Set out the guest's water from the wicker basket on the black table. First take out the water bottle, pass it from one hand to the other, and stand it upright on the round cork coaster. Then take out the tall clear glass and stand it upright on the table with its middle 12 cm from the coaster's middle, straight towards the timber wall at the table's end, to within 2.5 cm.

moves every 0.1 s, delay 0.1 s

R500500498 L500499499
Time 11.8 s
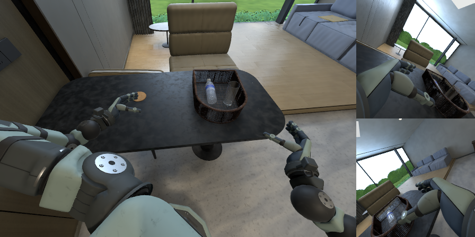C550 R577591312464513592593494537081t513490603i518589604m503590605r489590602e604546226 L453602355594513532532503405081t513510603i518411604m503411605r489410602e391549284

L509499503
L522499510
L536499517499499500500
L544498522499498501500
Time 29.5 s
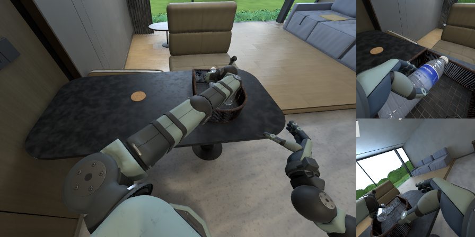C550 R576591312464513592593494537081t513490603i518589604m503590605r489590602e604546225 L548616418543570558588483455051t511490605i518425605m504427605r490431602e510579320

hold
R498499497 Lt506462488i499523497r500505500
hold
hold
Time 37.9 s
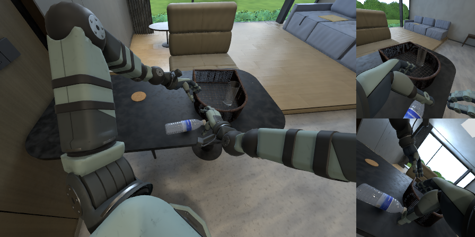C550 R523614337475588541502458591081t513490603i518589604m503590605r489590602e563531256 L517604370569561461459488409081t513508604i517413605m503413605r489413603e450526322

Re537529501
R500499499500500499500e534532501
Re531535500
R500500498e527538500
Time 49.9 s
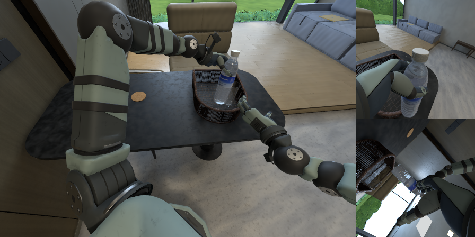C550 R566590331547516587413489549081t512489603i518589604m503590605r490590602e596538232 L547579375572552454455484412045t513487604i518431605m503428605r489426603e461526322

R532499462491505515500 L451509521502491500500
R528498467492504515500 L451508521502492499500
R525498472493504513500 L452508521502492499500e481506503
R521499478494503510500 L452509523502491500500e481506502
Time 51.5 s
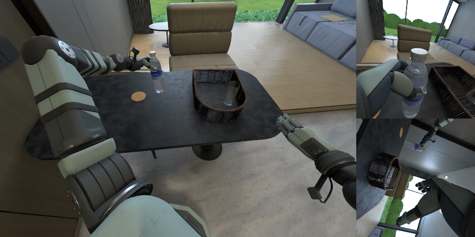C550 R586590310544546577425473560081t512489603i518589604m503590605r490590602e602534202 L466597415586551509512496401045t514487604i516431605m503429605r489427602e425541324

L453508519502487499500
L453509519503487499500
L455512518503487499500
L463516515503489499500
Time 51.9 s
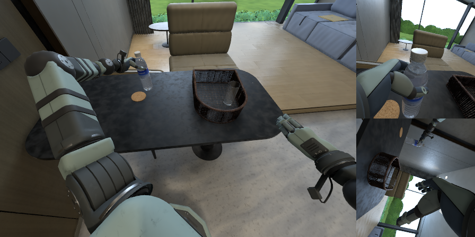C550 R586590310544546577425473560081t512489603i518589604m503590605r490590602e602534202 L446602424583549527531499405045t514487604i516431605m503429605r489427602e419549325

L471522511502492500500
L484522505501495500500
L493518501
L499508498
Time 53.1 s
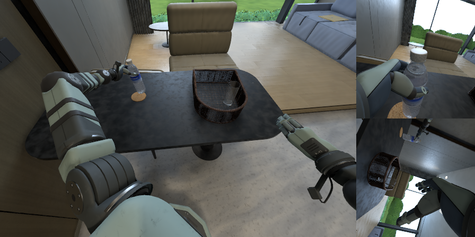C550 R586590309544546577425473560081t512489603i518589604m503590605r490590602e602534202 L433615430579549538543502410045t514487604i516431605m503429605r489427602e416562327

L496517491499500505500t501464488i501520496
L499512496
hold
L499501497
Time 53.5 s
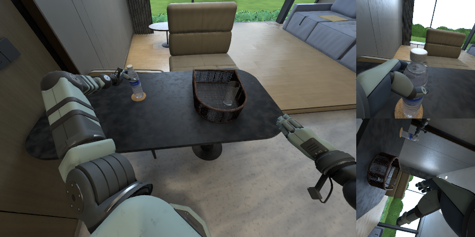C550 R586590310544546577425473560081t512489603i518589604m503590605r490590602e602534202 L431621427575555537542504409045t513487604i517431605m503429605r489427602e416563328

hold
hold
L499501498t500481496i499510499m500507499r500503500
Lt499500500i499500500m500501500r499500500
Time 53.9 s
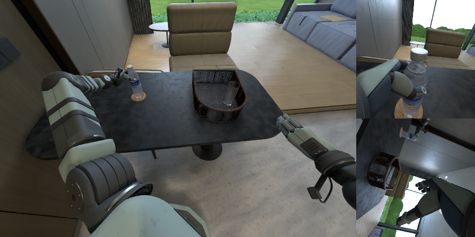C550 R586590310544546577425473560081t512489603i518589604m503590605r490590602e602534203 L431622427575555537542504409045t514487604i518431605m504429605r489427602e416563328

Lt500501500i500499500m500499500r500499500
Lr500499500
Lt499499500i500499500m500499500r500499500
Lt499499500m500499500r500499500
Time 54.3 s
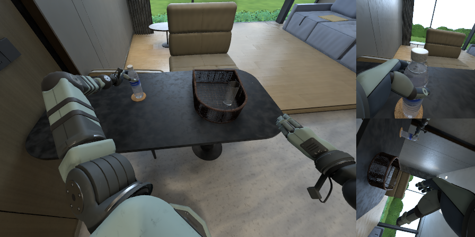C550 R586590310544546577425473560081t512489603i518589604m503590605r490590602e602534203 L431622427575555537542504409050t515491604i518429605m504427605r489426602e416563328

Lt499503500i500496500m500495500r500495500
Lt498509500i500492500m500491500r500491500
Lt497513500i500488500m500489500r500490500
Lt498512500i500489500m500489500r501492500
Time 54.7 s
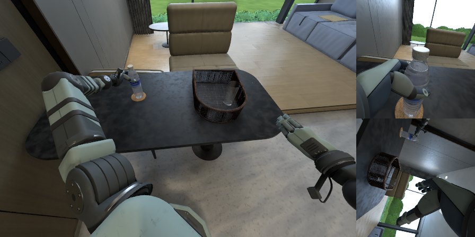C550 R586590310544546577425473560081t512489603i518589604m503590605r490590602e602534203 L431622427575555537542504409057t514494604i518425605m504423605r489421603e416563328

Lt499510500i500491499m500492500r501493500
Lt500508499i500495499
hold
hold
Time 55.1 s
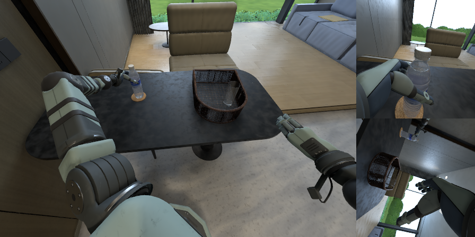C550 R586590310544546577425473560081t512489603i518589604m503590605r490590602e602534202 L431622427575555537542504409081t512507604i518412605m504412606r490412603e416563328

hold
hold
hold
hold
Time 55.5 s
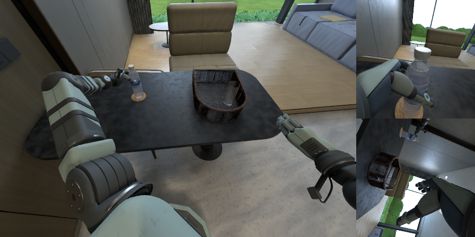C550 R586590310544546577425473560081t512489603i518589604m503590605r490590602e602534202 L431622427575555537542504409081t512510603i518411604m504411606r490410603e416563328

L494497496
L484493490
L471489484
L461485479
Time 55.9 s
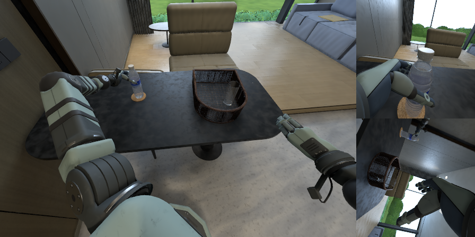C550 R586590310544546577425473560081t512489603i518589604m503590605r490590602e602534202 L428621425575555537542504409081t512510603i518411604m504411606r490410603e415562327

L465483472501501502500e496486494
L478481464501503504500e507473497
L499481459502506506500
L520483458503507508500
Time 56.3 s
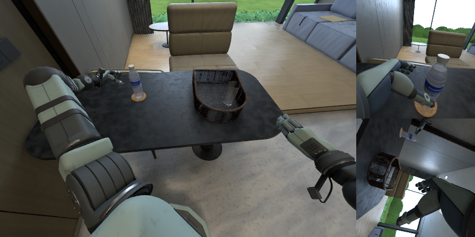C550 R586590310544546577425473560081t512489603i518589604m503590605r490590602e603534202 L416616417574556537541505409081t512510603i518411604m504411606r490410603e414555323

L535485460503507509500
L543487463502507508500
L547491469501507507500
L551494475501506505500
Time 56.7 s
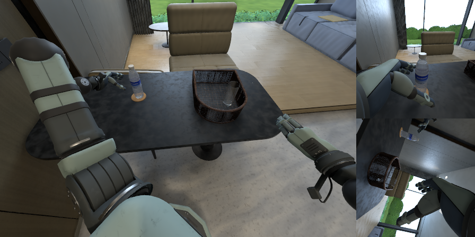C550 R586591310544546577425473560081t512489603i518589604m503590605r490590602e602534203 L424609400571563533532513406081t512510603i518411604m504411606r490410603e424538322

L554496482501504503500
L555497487500502502500
L555498492
L556500495
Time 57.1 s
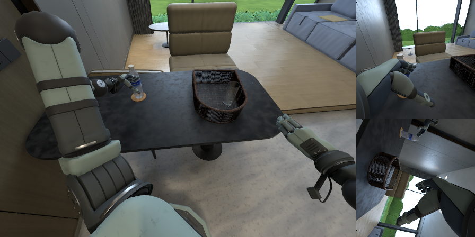C550 R586591310544546577425473560081t512489603i518589604m503590605r490590602e602534203 L448607391568567530525516405081t512510603i518411604m504411606r490410603e438528321

L556501498
L554501500500500499500
L555501502500500500500
L555501502500501501500
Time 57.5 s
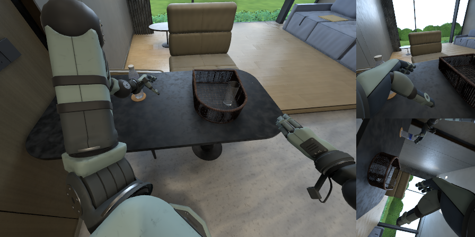C550 R586591310544546577425473560081t512489603i518589604m503590605r490590602e602534203 L468607391568567529525516405081t512510603i518411604m504411606r490410603e452524321

L555500503501502503500
L554500504501503504500
L555499505502505505500
L554499505502506506500e545506490
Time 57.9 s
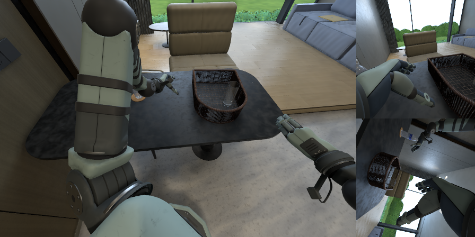C550 R585591310544546577425473560081t512489603i518589604m503590605r490590602e602534203 L495608393567569528522518404081t512510603i518411604m504411606r490410603e470523319

L554499506502506508500
L554499506503507509500
L555498507504508510500
L554498507504509511500
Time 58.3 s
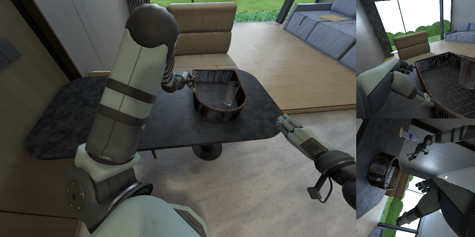C550 R585590310544546577425473560081t512489603i518589604m503590605r490590602e601534203 L518608396561575525511523403081t512510603i518411604m504411606r490410603e487526315

L554498508504510513500
L553497508504511513500
L554497508504512513500
L554497508505512514500
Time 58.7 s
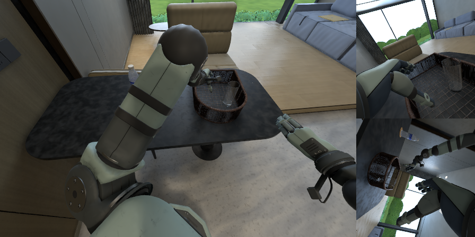C550 R585590310544546577425473560081t512489603i518589604m503590605r490590602e601534203 L541607399550584521492528404081t512510603i518411604m504411606r490410603e499532312

L551497508505511513500
L547497508504510512500
L539497507504509510500
L529497505503507507500
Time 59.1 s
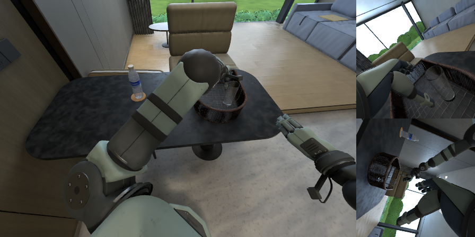C550 R585590310544546577425473560081t512489603i518589604m503590605r490590602e601534203 L563606403536591519471530409081t512510603i518411604m504411606r490410603e507543313

L517497502502504504500
L506498500
hold
hold
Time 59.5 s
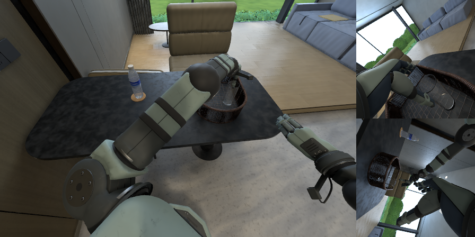C550 R585590309544546577425473560081t512489603i518589604m503590605r490590602e601534202 L571606404530593519462530413081t512510603i518411604m504411606r490410603e509550316

hold
L499500500
L498500501
L497500501
